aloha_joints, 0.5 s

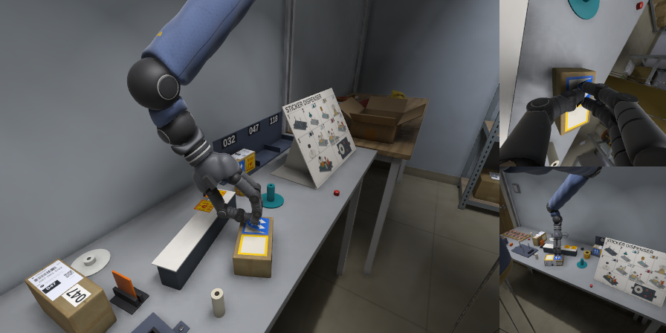R joints 87 15 -129 82 -71 31 -40, 638 -132 87, -55 -11 -83, -81 -18 56, 0, tips 0 -9 176, 15 8 178, -15 8 178. Torso joints 911. Base. Camera 487 318 458, 28 -85 -45, -95 -30 -3
[1.527, 0.267, -2.255, 1.428, -1.233, 0.534, -0.696, 0.00, 0.000, -0.009, 0.176, 0.015, 0.008, 0.178, -0.015, 0.008, 0.178, 0.911, 0.000, 0.000, 0.000]

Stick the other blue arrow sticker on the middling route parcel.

[1.544, 0.322, -2.230, 1.531, -1.175, 0.422, -0.647, 0.07, 0.000, -0.019, 0.176, 0.015, 0.015, 0.178, -0.015, 0.015, 0.178, 0.911, 0.000, 0.000, 0.000]
